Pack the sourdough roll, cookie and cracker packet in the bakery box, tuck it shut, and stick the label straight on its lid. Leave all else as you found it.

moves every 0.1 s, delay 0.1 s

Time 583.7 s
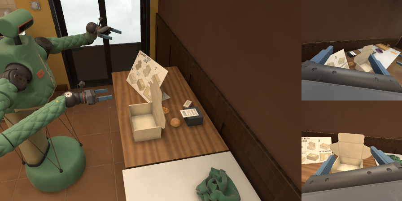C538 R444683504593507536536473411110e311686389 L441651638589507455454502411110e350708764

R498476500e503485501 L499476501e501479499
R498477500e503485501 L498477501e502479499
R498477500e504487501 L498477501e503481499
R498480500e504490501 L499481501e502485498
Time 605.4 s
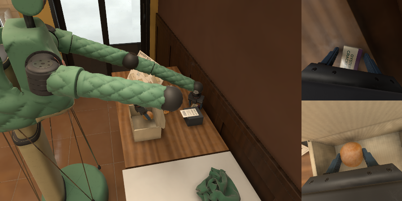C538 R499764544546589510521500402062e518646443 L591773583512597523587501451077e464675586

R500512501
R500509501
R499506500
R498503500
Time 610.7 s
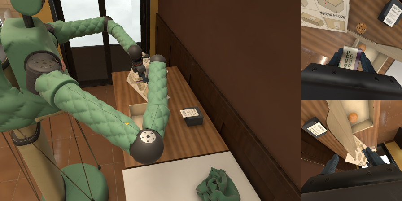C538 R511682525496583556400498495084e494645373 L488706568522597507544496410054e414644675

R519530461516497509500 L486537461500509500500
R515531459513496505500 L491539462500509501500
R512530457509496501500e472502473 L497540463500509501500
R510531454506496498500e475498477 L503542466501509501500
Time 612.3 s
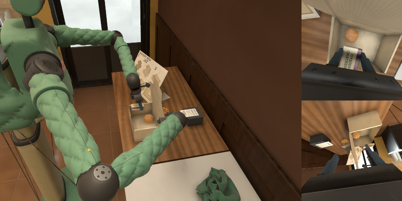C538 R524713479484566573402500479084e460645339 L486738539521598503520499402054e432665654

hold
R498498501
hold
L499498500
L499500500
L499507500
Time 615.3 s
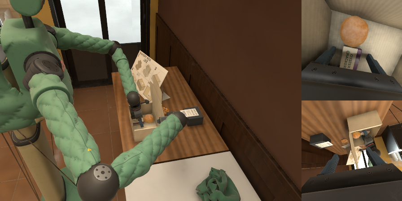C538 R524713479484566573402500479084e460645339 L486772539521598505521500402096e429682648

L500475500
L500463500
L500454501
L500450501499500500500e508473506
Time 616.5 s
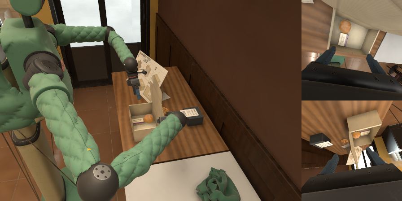C538 R523712479485566573402500479084e460645339 L480715540516594471529467410096e417661668

L512446504483490520500
L522448505487488524500e513486495
L529453505491487526500e523486488
L535458506495486527500e530486482
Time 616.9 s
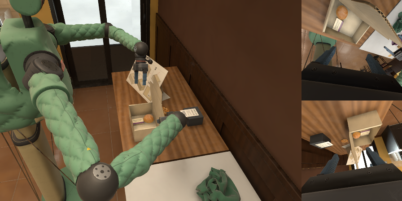C538 R524713479484566573402500479084e460645339 L487692542494587452555462425096e416655672

L539465507498486527500e535486477
L543474508501486527500e538487472
L547482509504485526500e540487468
L550493510507484525500e541488464
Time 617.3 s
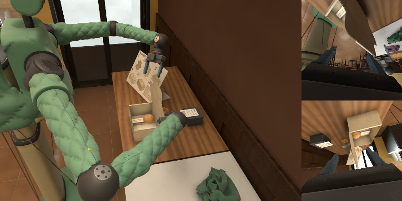C538 R524713479484566573402500479084e460645339 L508678546468579447582494443096e432647660

L549506511511484522500e538490463
L545520512514482520500e535492463
L538532512517481517500e530496465
L530544513520480514500e527500467
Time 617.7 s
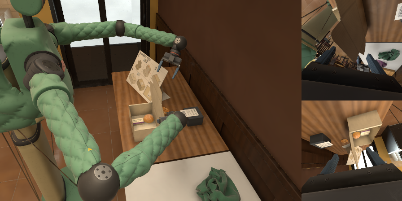C538 R524713479484566573402500479084e460645339 L527684549458576451589527464096e443643650

L522550512522480511500e523502470
L514555513523480510500e519504473
L507558513524480508500e517507475
L501559513525480507500e514510477
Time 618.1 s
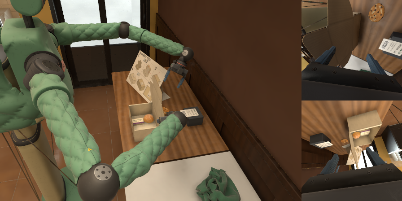C538 R524713479484566573402500479084e460645339 L536706554456582464588548503096e450643640

L497557512525481505500e513509478
L494556513526483504500e514508476
L492555514526485502500e514509475
L491552514526487500500e515511473
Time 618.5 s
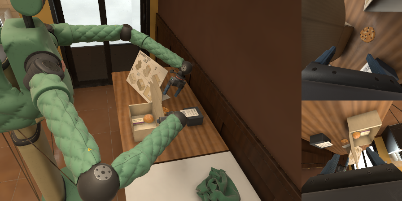C538 R524713479484566573402500479084e460645339 L535731559457589485577545544096e454645633

L490548514526489499500e514511472
L491542512523491498500e512511473
L492536511520493496500e511511475
L492533511519494495500e511512475
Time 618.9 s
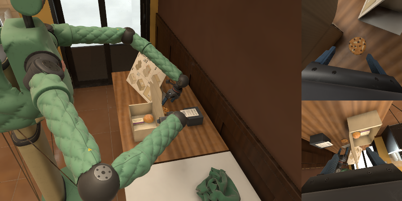C538 R524713479484566573402500479084e460644339 L532752565459591510569523569096e458647626

L492530510517495496500e510513475
L494523508514497497500
L495515505510498497500
L497507502
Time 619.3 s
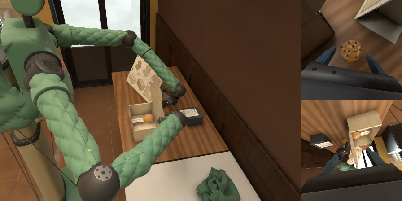C538 R524713479484566573402500479084e460645339 L530765569463588530564501577096e461651618

hold
L498498501
hold
L498501501500500500511
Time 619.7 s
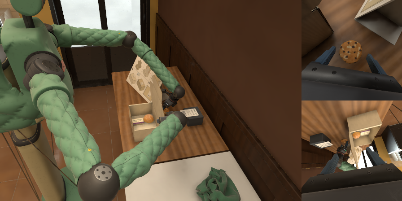C538 R524713479484566573402500479084e460645339 L529765569464588530564500577096e461651618

L496510503
L493516505
L493516506
L494512506
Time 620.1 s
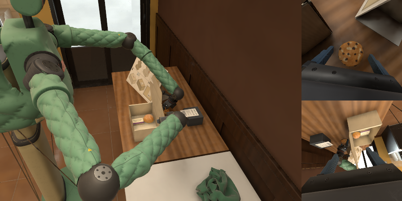C538 R524713479484566573402500479084e460645339 L528770570464588530564500577107e461654618

hold
hold
L499498500
hold
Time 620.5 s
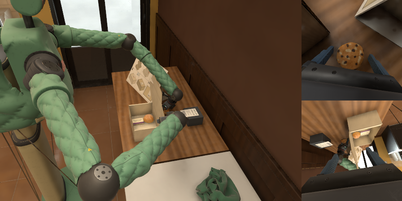C538 R524713479484566573402500479084e460645339 L527773571464588530564500577107e460656619

L499499500500500499496
hold
L498498501
L498498501500500500496
hold
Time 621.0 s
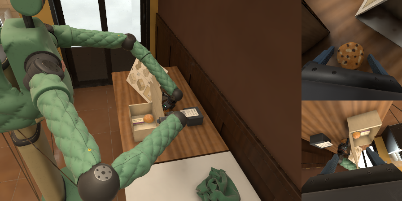C538 R524713479484566573402500479084e460645339 L527773571464588530564500577103e460656619

L499498500500500500496
hold
L499498500500500500496
hold
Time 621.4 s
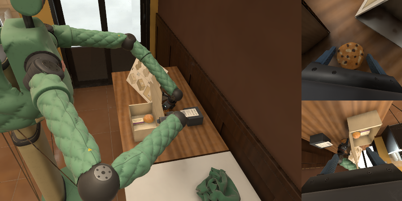C538 R524713479484566573402500479084e460645339 L527773571464588530564500577095e460656619

L498499501500500500496
hold
L499499501500500500496
hold
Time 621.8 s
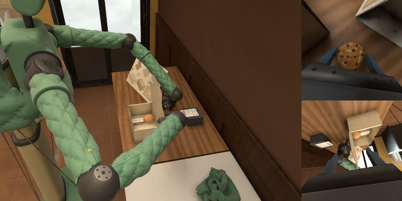C538 R524713479484566573402500479084e460645339 L527773571464588530564500577083e460656619

L499498500500500500496
hold
L498498500500500500496
L498496501
L499488500500500499505e504496494
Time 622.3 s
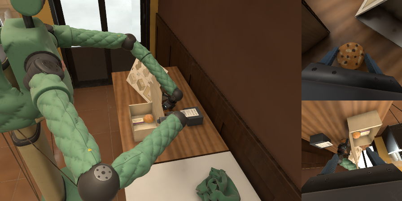C538 R524713479484566573402500479084e460645339 L527773571464588531564500577082e460656619

L501478499e504489496
L502465497499501500500e504484499
L502455496499503500500e503479502
L503446494498507499500e503471503
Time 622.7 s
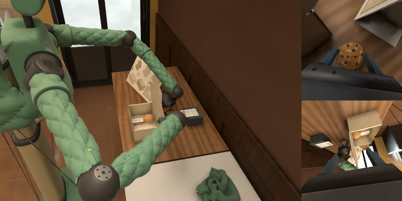C538 R524713479484566573402500479084e460645339 L528765571465588530565500576081e460649621

L503444493498509498500e503469502
L504440492497511498500e502468503
L503441491497512499500e502471501
L503440491497512499500e502469500
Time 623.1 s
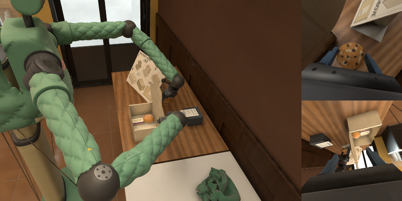C538 R524713479484566573402500479084e460644339 L529741567471590532574500567081e460633626

L503439490497512498500e500468500
L502440490498513498500e500469498
L500440490498514499500e499471498
L498441489498515499500e498471498
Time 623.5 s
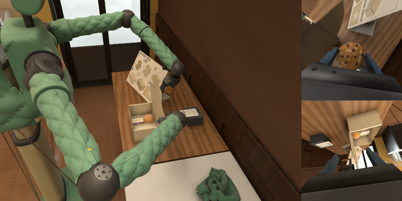C538 R524713479484566573402500479084e460644339 L531715563480592533585500552081e458617629

L496440488497516499500e497469498
L492441487497518499500e496469498
L488443485497520499500
L480448482498523500500
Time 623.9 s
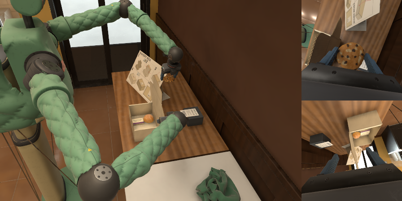C538 R524713479484566573402500479084e460645339 L530690558489594533596500529081e455601631

L472455479498527499500
L462468476498530498500e490481507
L455483474498532498500e492488506
L453500472499533498500e496497504
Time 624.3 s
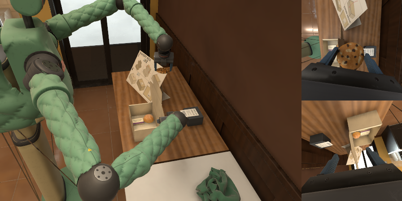C538 R524713479484566573402500479084e460645339 L519672549504595532600499491081e449590635

L456516472500531498500
L461530472501530498500
L468540473502528498500
L477548476502526498500e517525485
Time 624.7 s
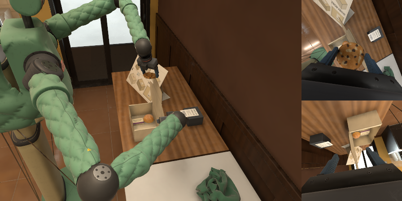C538 R524713479484566573402500479084e460645339 L500678537521594526584496446081e448590637

L486551479502524498500e517526485
L493555481502523498500
L499555483503521497500
L504554486503519497500
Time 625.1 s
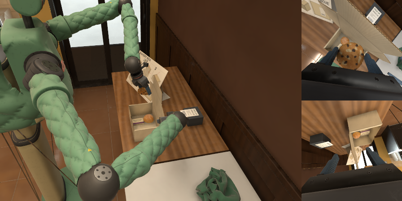C538 R524713479484566573402500479084e460645340 L494700527532593519558496419081e455601631

L507555488502518497500
L510556488502517496500e514533482
L512551490503515496500
L510541492502512497500
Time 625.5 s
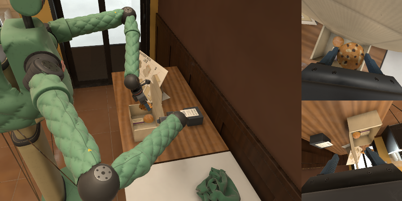C538 R524713479484566573402500479084e460645339 L497725521541590513534498406081e461615624

L506527495501509497500
L503512499
hold
hold
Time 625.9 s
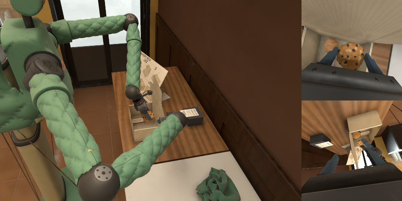C538 R524713479484566573402500479084e460645340 L501738518546588509520500402081e463623619

hold
hold
hold
hold
hold
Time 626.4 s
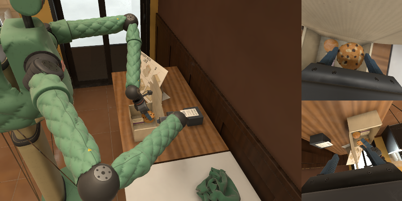C538 R524713479484566573402500479084e460645339 L501738518546588509521499402081e463623620

L500507501
L501516501
L501527502
L502535502
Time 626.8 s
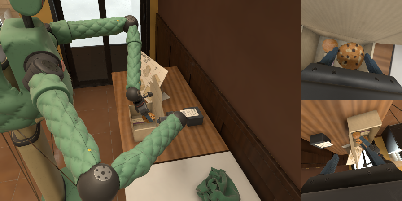C538 R524713479484566573402500479084e460645340 L502743518546588509521499402081e463625619

L502538501
L502537501
L501535501501500500500
L501532502e502524489
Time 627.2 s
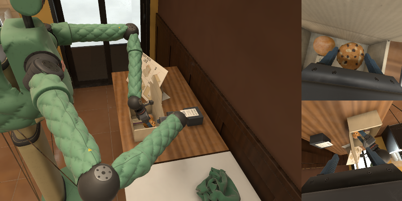C538 R524713479484566573402500479084e460645340 L503760519546588510521500402081e464637617

L500524501e502518490
L500517501
L500512500
L500507501
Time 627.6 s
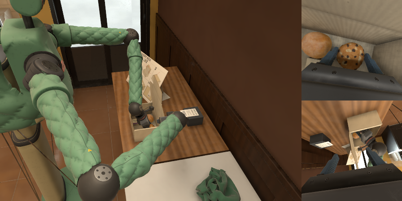C538 R524713479484566573402500479084e460645339 L504770519546588510521501402081e464645614

L499503501
hold
hold
L499499500500500500515
hold
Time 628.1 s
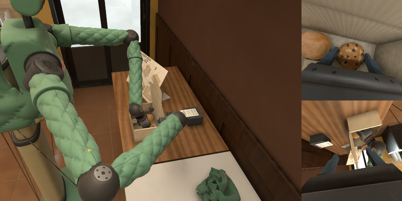C538 R524713479484566573402500479084e460645339 L504772519546588510521500402081e464647613

hold
hold
L498496500
L497488500
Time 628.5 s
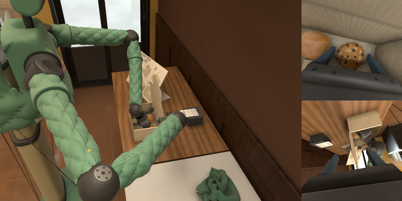C538 R524713479484566573402500479084e460645339 L504772519546588510521501402096e464647613

L497478500
L496466500
L495457500
L494453500
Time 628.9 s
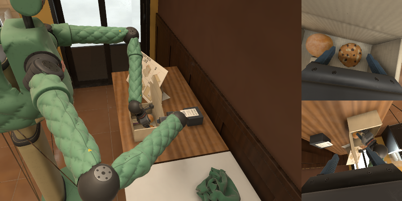C538 R524713479484566573402500479084e460645339 L503764519546588510521500402096e464641615

L494453501499499500500e499468507
L492454505497497501500e495470514
L488457511494493501500e489478524
Re505502504 L482463523488487502500e478489542
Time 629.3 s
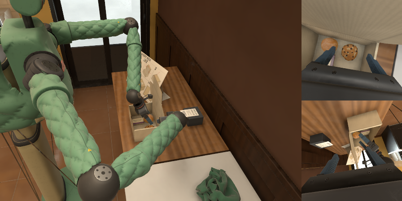C538 R524713479484566573402500479084e460645340 L501744519545589509523498403096e463627620

L477466532483481504500
L474470538481478505500
L476468540481477506500
L479469540482476508500
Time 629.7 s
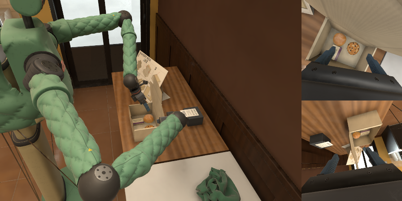C538 R524713479484566573402500479084e460644340 L492729532539592500547480414096e449624644

L482469540482476509500
L485469542482476510500
L489471542483477510500e447495541
L495472543484476511500
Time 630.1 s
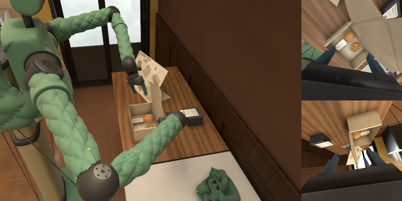C538 R524713479484566573402500479084e460644339 L485716549529595487576468443096e425624668

L501473543485476512500
L510479542485477513500
L519487540486477513500
L528497537486476514500e488510506
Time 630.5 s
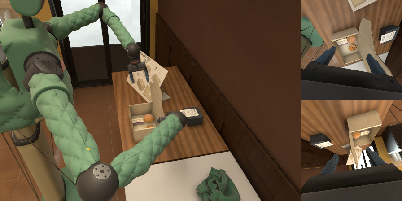C538 R524713479484566573402500479084e460645339 L486705567520594474595475481096e405622682

L532506531487479515500e501514500
L529509524489483513500e508515496
L520509516493488509500
L510505508497494505500
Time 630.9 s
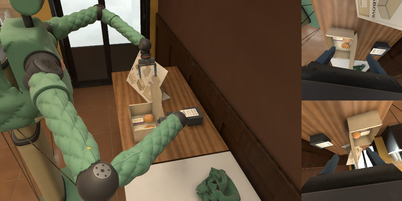C538 R524713479484566573402500479084e460644339 L499706581510591461599496515096e401626684

hold
L498498500
L498498500500500499500
R498500502500500500460 L499501500500500499460
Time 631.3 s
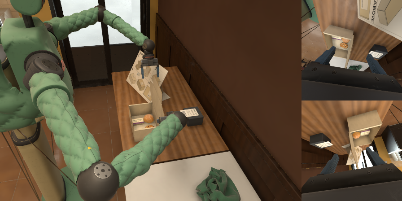C538 R524713479484566573402500479084e460644339 L502708583507591459598501520096e402628684

R497507507499500500460 L500510495500500500460
R496513513499501501460 L501519489500500500460
R495516517499501501475 L502522487500500500460
R495516517 L501522489500500500477e516511491
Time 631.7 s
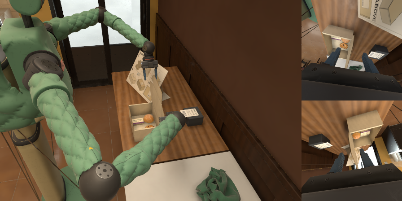C538 R523716482484567573402499480041e462646341 L503712580508591458598501520057e404630682

R494514517500500500500 L500520490
R494512516 L499518492
R495506511 L499510495
hold
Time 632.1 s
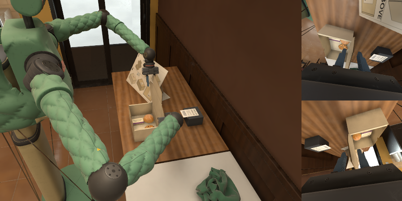C538 R522723489484567573402498480034e466652345 L504722576507591458598501520034e409634680

L498499500
hold
R499499501
R499499501
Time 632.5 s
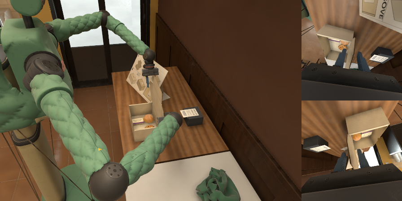C538 R521723490484567573402499480034e466653345 L503723575508591459598501520034e409635679

hold
hold
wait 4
L498499501
hold
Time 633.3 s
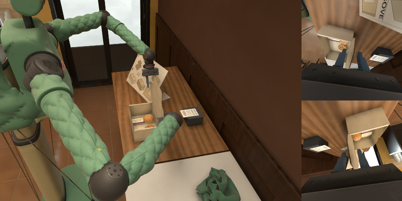C538 R521724490484567573402499480034e466653345 L503723575508591459598501520034e409635679

hold
L498498500
R499498500500500500466 L498498500500500500466
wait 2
R498499501
